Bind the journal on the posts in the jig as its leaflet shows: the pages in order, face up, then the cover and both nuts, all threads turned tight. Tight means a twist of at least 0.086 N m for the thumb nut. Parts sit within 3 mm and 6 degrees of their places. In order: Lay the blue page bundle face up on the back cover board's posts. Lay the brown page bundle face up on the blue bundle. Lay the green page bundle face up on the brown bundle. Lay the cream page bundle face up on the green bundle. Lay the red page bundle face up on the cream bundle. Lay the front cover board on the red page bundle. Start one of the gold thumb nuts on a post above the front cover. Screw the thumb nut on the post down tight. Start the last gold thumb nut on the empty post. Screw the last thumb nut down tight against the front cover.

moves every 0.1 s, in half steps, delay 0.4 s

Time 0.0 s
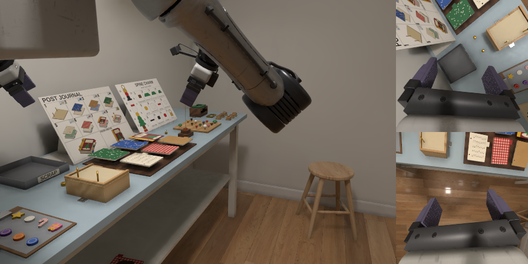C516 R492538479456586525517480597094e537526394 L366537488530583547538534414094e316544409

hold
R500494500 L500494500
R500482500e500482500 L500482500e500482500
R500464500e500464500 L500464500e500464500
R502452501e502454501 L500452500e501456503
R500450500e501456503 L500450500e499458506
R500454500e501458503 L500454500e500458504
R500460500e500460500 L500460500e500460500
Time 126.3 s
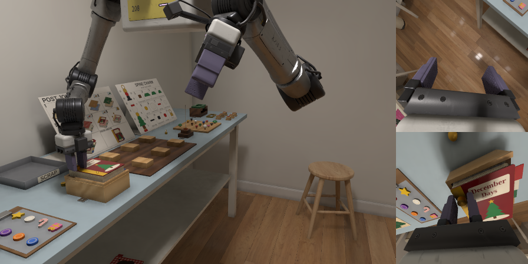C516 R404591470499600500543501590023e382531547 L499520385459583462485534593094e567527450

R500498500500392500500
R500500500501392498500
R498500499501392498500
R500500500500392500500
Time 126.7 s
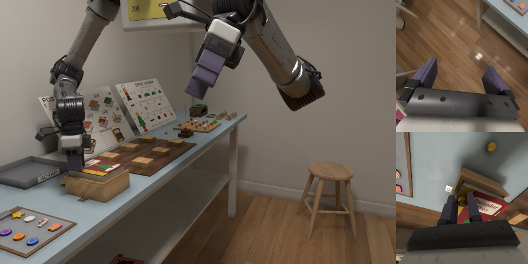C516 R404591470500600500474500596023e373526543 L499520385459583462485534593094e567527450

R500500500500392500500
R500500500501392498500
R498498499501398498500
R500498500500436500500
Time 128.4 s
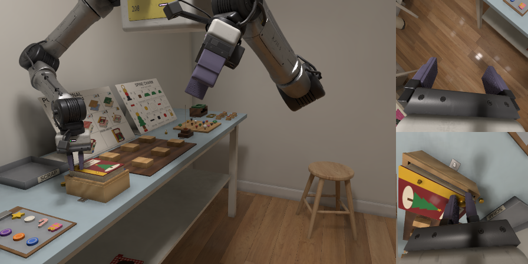C516 R404591470500600500405500468017e357511527 L499520385459583462485534593094e567527450

R502500501500608500500
R502500501500610500500
R502500501500610500500
R503500499500608500500
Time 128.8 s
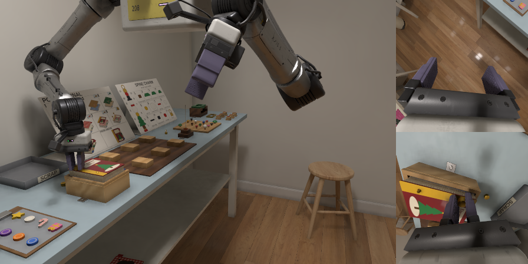C516 R404591469500600500401500512017e361516533 L499520385459583462485534593094e567526450

R503500499500608500500
R503500499500608500500e549534531
R503500499500608500500
R503500499500610500500
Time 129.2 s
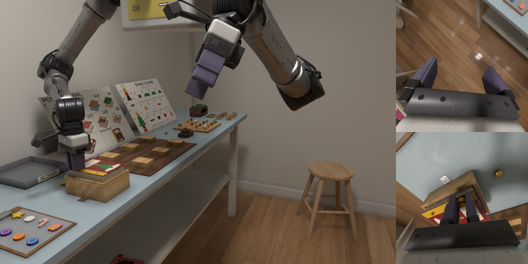C516 R404591470500600500442500581017e369523540 L499520385459583462485534593094e567526450

R503500499500610500500
R504500498500608500500
R504500498500608500500
R504500498500608500500
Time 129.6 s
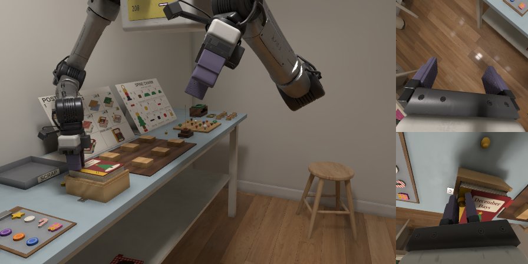C516 R404591470500600500520500598017e379529546 L499520385459583462485534593094e567527450

R502500497500610500500
R502500497500610500500
R502500497500608500500
R500500496500608500500
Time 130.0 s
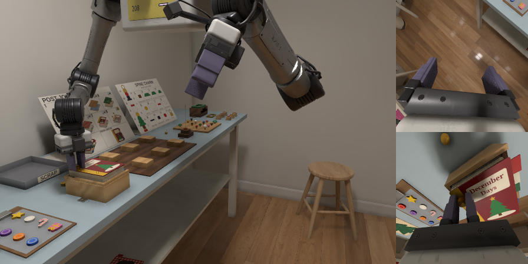C516 R404591470500600500585500552017e393535550 L499520385459583462485534593094e567527450

R500500496500610500500
R500500496499610502500
R499500497499610502500
R501500498500610500500
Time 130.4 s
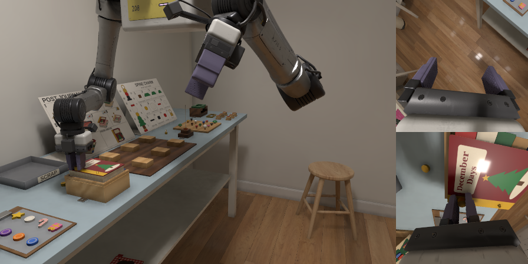C516 R404591470500600501596500473017e410540551 L499520385459583462485534593094e567527450

R502500497500612500500
R502500497499610502500
R502500497499602502500
R502500497499564502500
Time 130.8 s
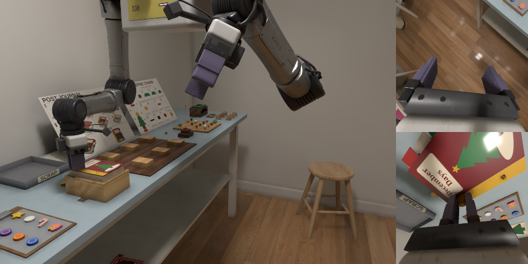C516 R404591470500600500546500411018e430542547 L499520385459583462485534593094e567527450

R502500497500524500500
R499500497500504500500
hold
R499500497500500500512
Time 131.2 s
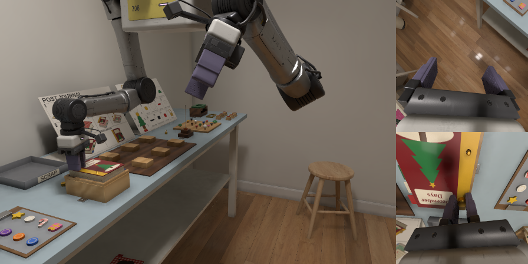C516 R404591470501600500472500404018e447540540 L499520385459583462485534593094e567527450

hold
hold
hold
R501500498
hold
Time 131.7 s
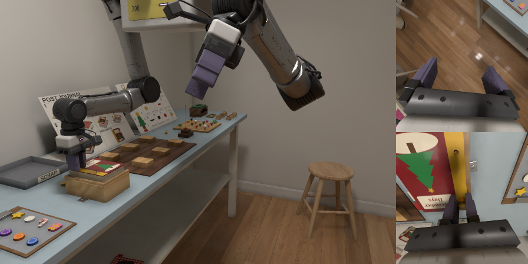C516 R404591470500600500467501405017e447540539 L499520385459583462485534593094e567527450

hold
hold
R494488503500486500500
R488478509500470500500
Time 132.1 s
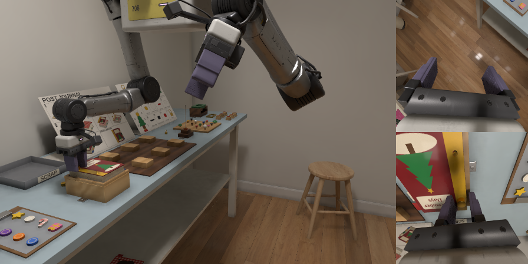C516 R404591470500600500467500405029e447540539 L499520385459583462485534593094e567527450

R482480515500444500500
R478486517500420500500
R477492519500408500500
R477494519498404499500
R477498519498404499500
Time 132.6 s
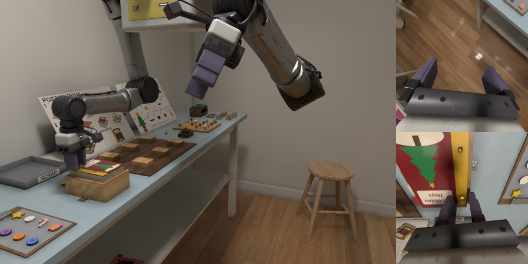C516 R403588471500600500483500401029e441541543 L499520385459583462485534593094e567527450

R475500520500404500500
R475502520500406500500
R476504518501406498500
R477508519501404498500
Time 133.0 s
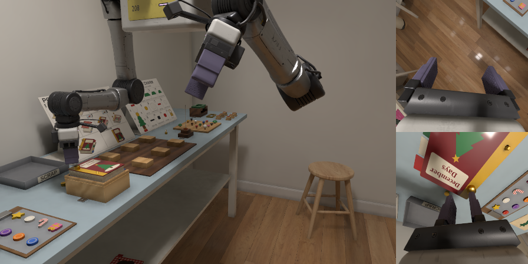C516 R399587474500600500542500409029e427541551 L499520385459583462485534593094e567527450

R478512517498404499500
R478516517498404499500
R478518517500406500500
R479524516500406500500
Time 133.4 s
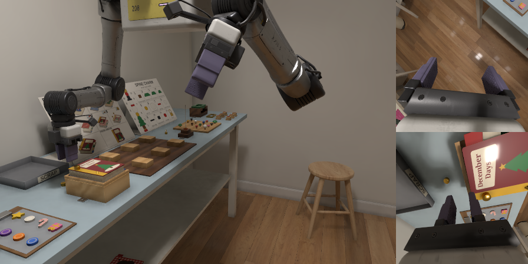C516 R393587479500600500595500469029e402536561 L499520385459583462485534593094e567527450

R482532515500410500500
R487536511500422500500
R490536508500436500500
R495532504500464500500
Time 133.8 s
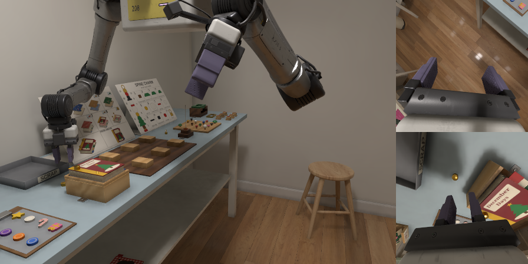C516 R389590483500600500595500532029e389531563 L499520385459583462485534593094e567527450

R498526503500488500500
R502516501
hold
hold
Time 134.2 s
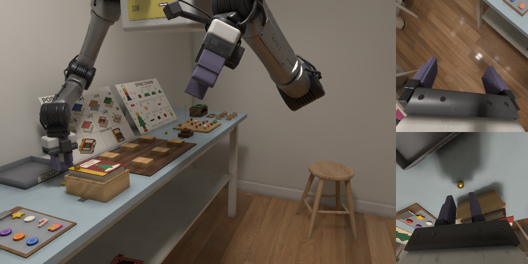C516 R385599485500600500558500582029e378526562 L499520385459583462485534593094e567527450

hold
hold
hold
hold
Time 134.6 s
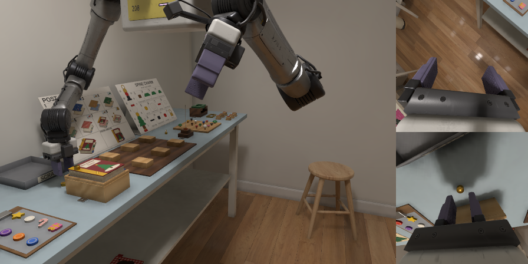C516 R385602486500600500556500583029e379526562 L499520385459583462485534593094e567527450

R498488499500494500500
R498478499500488500500
R497480498500478500500
R498490499501470498500
R500496500501466498500
R497498501500466500500
R497502501500464500500
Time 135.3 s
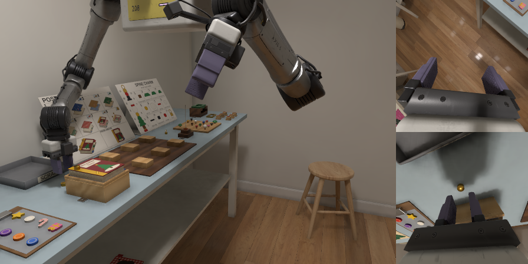C516 R385599485500600500552500585029e377525562 L499520385459583462485534593094e567527450

R498504499498464499500
R498506499498466499500
R497508501500466500500
R498508499500470500500
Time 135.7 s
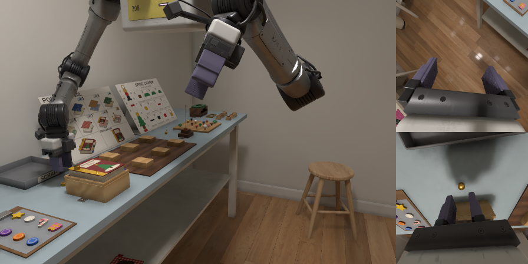C516 R385598485500600500530500595029e373523561 L499520385459583462485534593094e567527450

R498510499500476500500
R500510500500484500500
R500508500500490500500
hold
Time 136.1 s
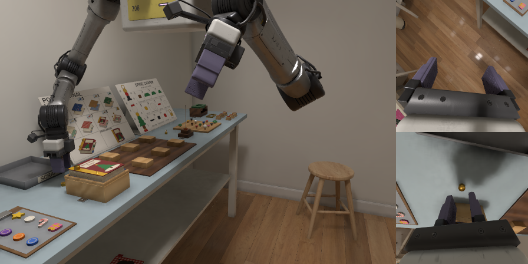C516 R384599485500600500501500600029e370521559 L499520385459583462485534593094e567527450

R500502500
hold
hold
hold
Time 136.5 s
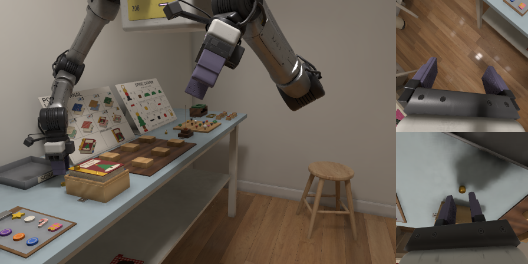C516 R384601485500600500490500599029e369521558 L499520385459583462485534593094e567527450

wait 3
R502518501
R502538501
R502544501
R500538500
R498530499
R500520500
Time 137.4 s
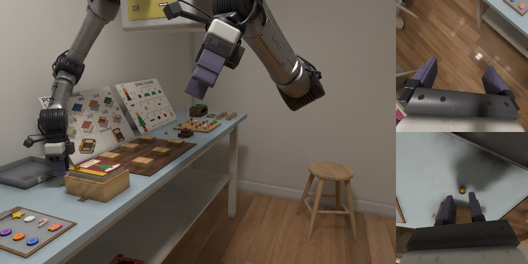C516 R384604485500600500490500599029e371522557 L499520385459583462485534593094e567527450

R500510500
hold
hold
hold
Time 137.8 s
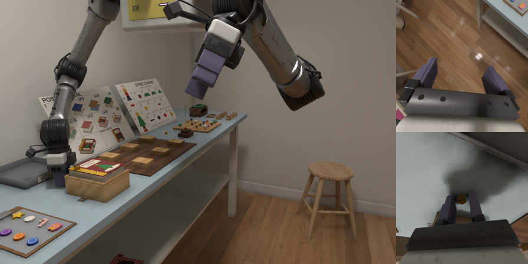C516 R384612485501600500490500599029e373524555 L499520385459583462485534593094e567527450

R500500500500500500471
hold
hold
hold
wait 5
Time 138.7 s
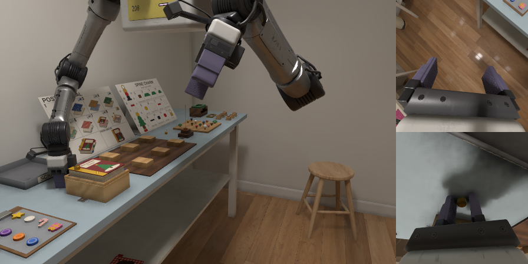C516 R384613485500600500490500599029e373524555 L499520385459583462485534593094e567527450

hold
hold
hold
R500474500
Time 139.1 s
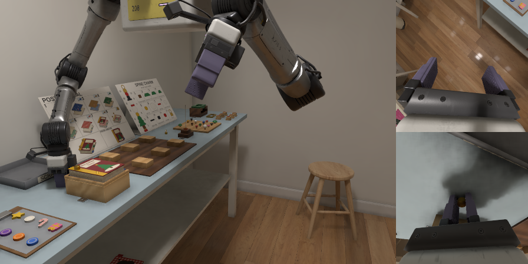C516 R384613485500600500490500599017e373524555 L499520385459583462485534593094e567527450

R500448500
R497422501
R501410498500498500500
R515420490500486500500
R529442482501470498500
R542466476501450498500
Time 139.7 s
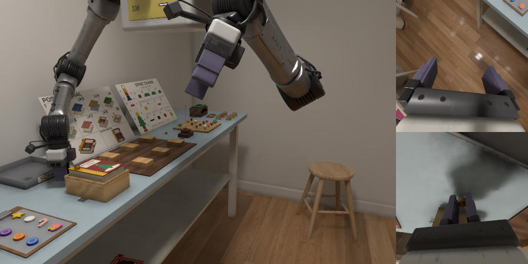C516 R384605486500600500490500599017e371523557 L499520385459583462485534593094e567527450

R547482472500432500500
R550490469500424500500
R550492469500424500500e500508452
R549492468500426500500e503508451
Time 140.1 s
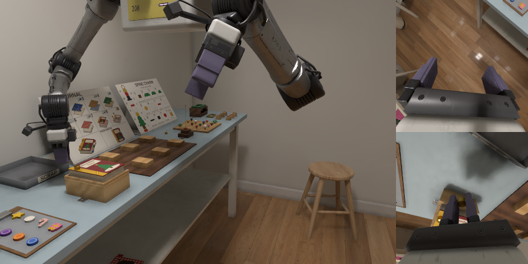C516 R390589482501600500468500595017e365518556 L499520385459583462485534593094e567527450

R550494469500426500500
R548494470500426500500
R548494470500424500500
R548494470500426500500
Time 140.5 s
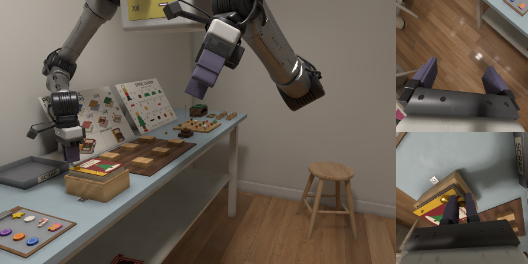C516 R399587476500600500426500568017e365519548 L499520385459583462485534593094e567527450

R547496472500426500500
R544498472501426498500
R540500475501428498500
R533500480498436499500
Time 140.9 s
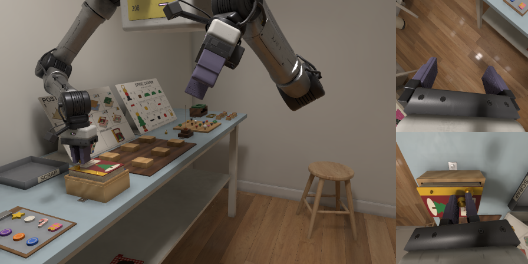C516 R411586469500600500400500510017e365519533 L499520385459583462485534593094e567526450

R527502486498446499500
R517504491500464500500e497486461
R508506493500478500500e494486466
R502504497e496492484
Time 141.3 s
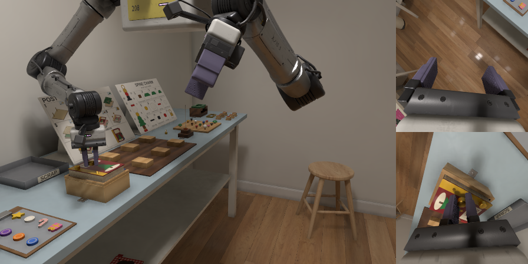C516 R420586463500600500409500458017e365518520 L499520385460583462485535593094e567526450

hold
hold
hold
hold
